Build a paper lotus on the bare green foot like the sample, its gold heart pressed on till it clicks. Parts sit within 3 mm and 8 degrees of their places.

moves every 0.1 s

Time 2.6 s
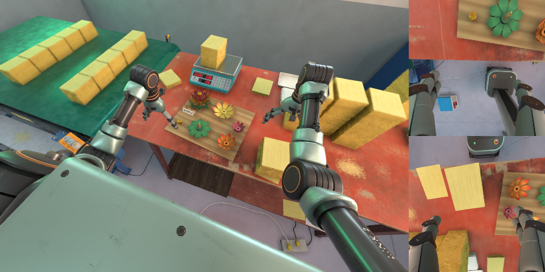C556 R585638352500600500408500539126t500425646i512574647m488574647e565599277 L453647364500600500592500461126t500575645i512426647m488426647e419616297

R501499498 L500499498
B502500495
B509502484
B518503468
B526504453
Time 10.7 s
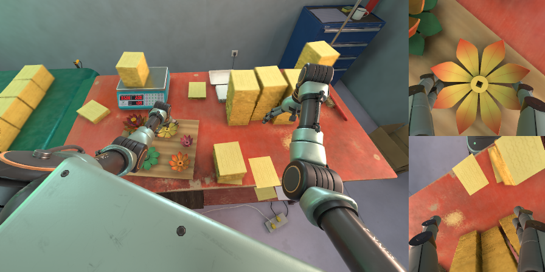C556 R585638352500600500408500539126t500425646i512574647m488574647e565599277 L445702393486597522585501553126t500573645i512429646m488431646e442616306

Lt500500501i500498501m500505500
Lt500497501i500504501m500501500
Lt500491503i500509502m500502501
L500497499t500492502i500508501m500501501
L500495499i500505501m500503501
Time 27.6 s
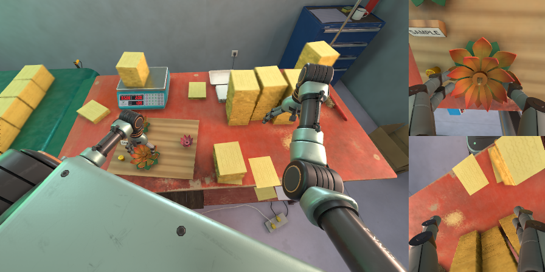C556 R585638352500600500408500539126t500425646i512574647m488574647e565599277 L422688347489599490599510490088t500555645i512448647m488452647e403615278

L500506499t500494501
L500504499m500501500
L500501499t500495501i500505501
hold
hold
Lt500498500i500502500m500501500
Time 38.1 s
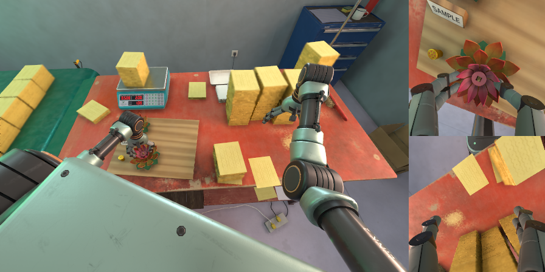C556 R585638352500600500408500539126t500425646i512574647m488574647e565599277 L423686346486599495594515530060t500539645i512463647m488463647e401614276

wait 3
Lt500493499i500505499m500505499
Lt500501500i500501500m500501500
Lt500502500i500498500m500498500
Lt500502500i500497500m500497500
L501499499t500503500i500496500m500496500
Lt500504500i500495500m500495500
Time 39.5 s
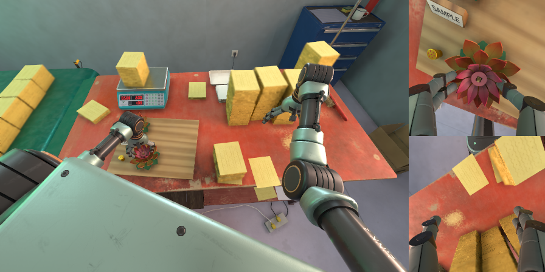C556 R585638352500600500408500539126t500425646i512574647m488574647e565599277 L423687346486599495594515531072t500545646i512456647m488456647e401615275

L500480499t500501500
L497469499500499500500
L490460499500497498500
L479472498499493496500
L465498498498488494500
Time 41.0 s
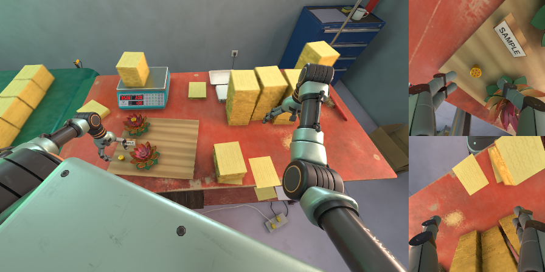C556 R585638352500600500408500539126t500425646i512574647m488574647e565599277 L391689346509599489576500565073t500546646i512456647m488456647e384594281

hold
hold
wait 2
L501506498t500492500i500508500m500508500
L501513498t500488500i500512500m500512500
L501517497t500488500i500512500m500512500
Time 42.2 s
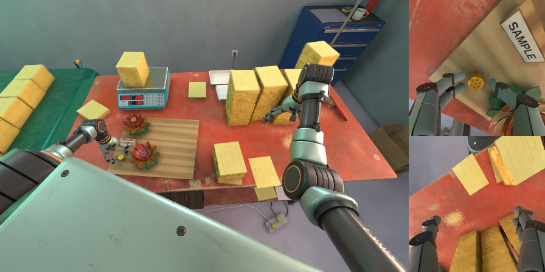C556 R585638352500600500408500539126t500425646i512574647m488574647e565599277 L391699345509599489576500565039t500528645i512472646m488472646e391603281

Lt500497500i500502500m500502500
Lt500506502i500496501m500496501
Lt500503503i500499502m500499502
Lt500498501i500503501m500503501
hold
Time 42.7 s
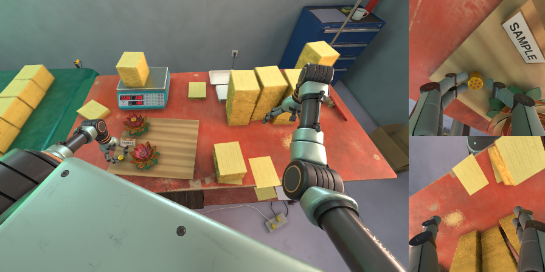C556 R585638352500600500408500539126t500425646i512574647m488574647e565599277 L391699345509599489576501565030t500524645i512477647m488476647e391603281

Lt500495500i500505500m500505500
Lt500495500i500505500m500505500
Lt500495500i500505500m500505500
Lt500501500i500505500m500506500
Lt500491497i500507498m500507498
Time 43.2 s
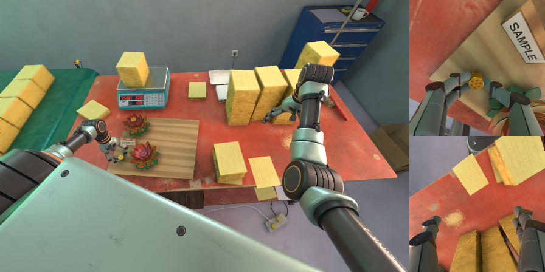C556 R585638352500600500408500539126t500425646i512574647m488574647e565599277 L391699345509599489576501565021t500519646i512482647m488482647e391603281

Lt500479491i500515494m500515494
Lt500469484i500521490m500521490
Li500521490m500521490
L501496499t500470484i500523490m500523490
L501494499
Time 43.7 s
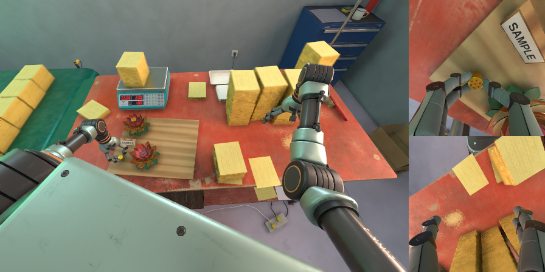C556 R585638352500600500408500539126t500425646i512574647m488574647e565599277 L391699345509599489576501565017t500517645i512483646m488483647e391603281

L501487498
L502480498
L511470499
L521463500
L532463500
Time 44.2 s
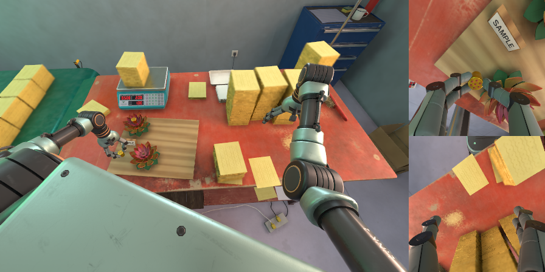C556 R585638352500600500408500539126t500425646i512574647m488574647e566599277 L397685346508599490576501565016t500517645i512483646m488483647e383593280

L540467500500501499500
L544470500
L544471500
L540480500
L534491500500500500500
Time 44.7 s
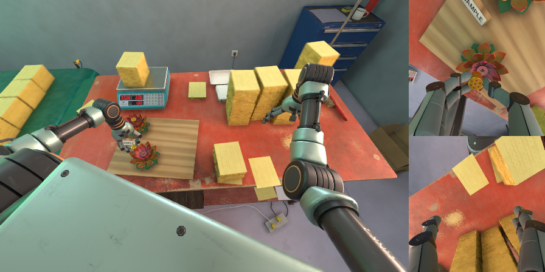C556 R585638352500600500408500539126t500425646i512574647m488574647e565599277 L420672346509599490576500565016t500517645i512483646m488483647e382590282

L521502500
L509509499
L503508498
hold
hold
hold
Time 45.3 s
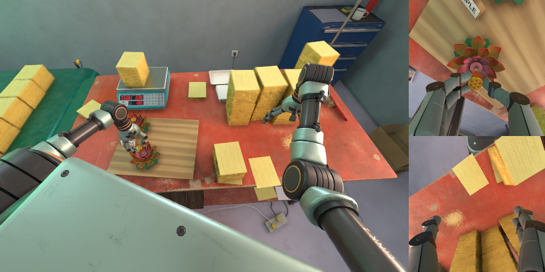C556 R585638352500600500408500539126t500425646i512574647m488574647e565599277 L424674346509599489576500565016t500517645i512483646m488483647e387599281

hold
hold
L500503499
L500507499500500501500
L500508498
L500508498500500501500
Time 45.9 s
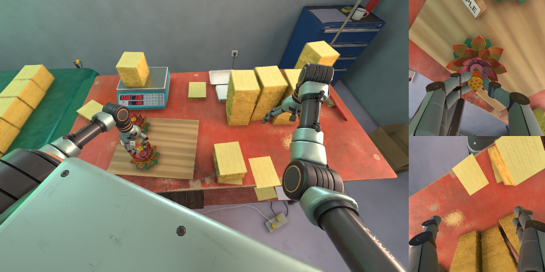C556 R585638352500600500408500539126t500425646i512574647m488574647e565599277 L423678346508599489576501565016t500517645i512483646m488483647e389602280

L500509499
L501509499
L501508499
L500506499
L500504499
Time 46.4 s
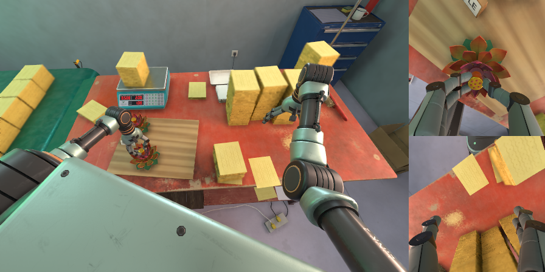C556 R585638352500600500408500539126t500425646i512574647m488574647e565599277 L423683346507599489576501565016t500517645i512483646m488483647e393606279

L500504498
L500504498
L500503499
L500504499
L500506498
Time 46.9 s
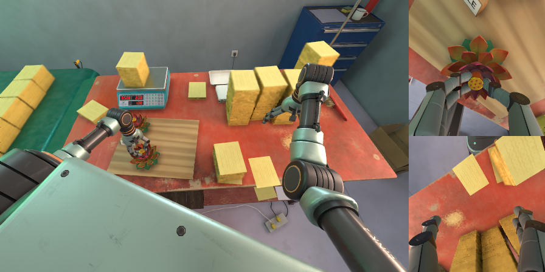C556 R585638352500600500408500539126t500425646i512574647m488574647e565599278 L423685347507599489576501564016t500517645i512483646m488483647e394607280

L500507498
L499509499
L499509499
L499509498
L499507498
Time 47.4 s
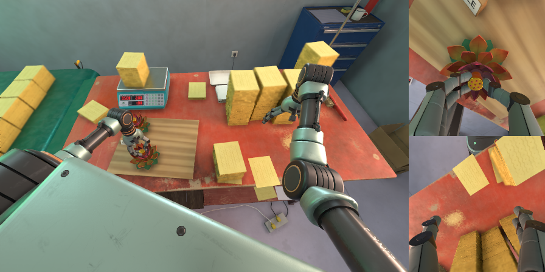C556 R585639352500600500408500539126t500425646i512574647m488574647e565599278 L423685347507599489577502564016t500516644i512483646m488483646e394608281

L499504498
L499502498
L499499498
hold
L500499498
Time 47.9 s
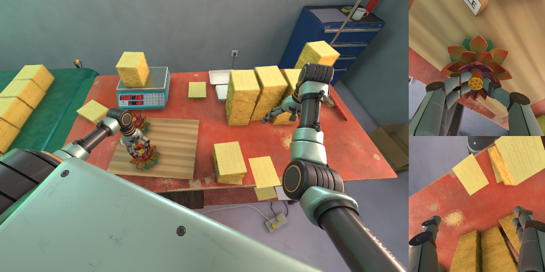C556 R585638352500600500408500539126t500425646i512574647m488574647e565599277 L423684346507599489576502565016t500517645i512483646m488483647e394607279

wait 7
Lt500485494i500512496m500512496
Lt500501500i500501500m500501500
Lt500501500i500499500m500499500
L500500499t500502500i500497500m500497500
Lt500503500i500496500m500496500
Lt500507500i500492500m500492500
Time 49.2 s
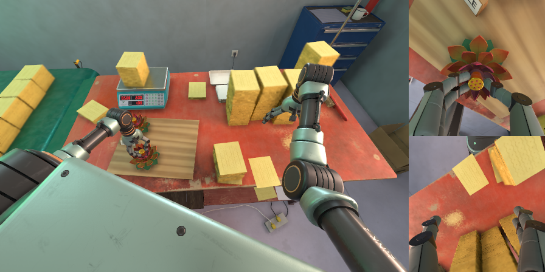C556 R585638352500600500408500539126t500425646i512574647m488574647e565599277 L423684346507599489576501565023t500520645i512480647m488480647e394607279

Lt500508500
Lt500505500
Li500498500
Lt500503501
L501493499
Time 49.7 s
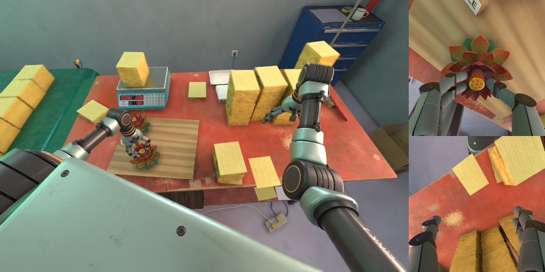C556 R585638352500600500408500539126t500425646i512574647m488574647e565599277 L423684346507599489576501565035t500526645i512475647m488474647e394607279

L501482499t500503501
L500470499
L500462498t500500499
L500464498t500499500
L500469498t500499500
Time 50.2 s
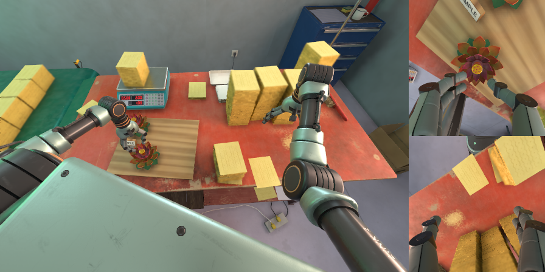C556 R585638352500600500408500539126t500425646i512574647m488574647e565599277 L423668346507599489576501565037t500528646i512474647m488473647e385594282

L500479498
L501490499
hold
hold
hold
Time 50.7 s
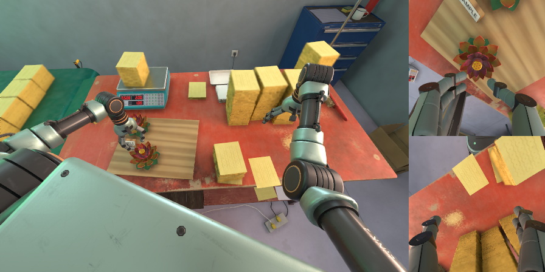C556 R585638352500600500408500539126t500425646i512574647m488574647e565599277 L423665346507599489576501565037t500527646i512474647m488473647e382588284

hold
hold
hold
hold
hold
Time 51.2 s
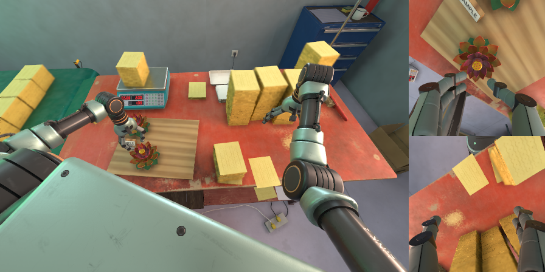C556 R585638352500600500408500539126t500425646i512574647m488574647e565599277 L423665346507599489576501565037t500527646i512474647m488473647e382589284

done
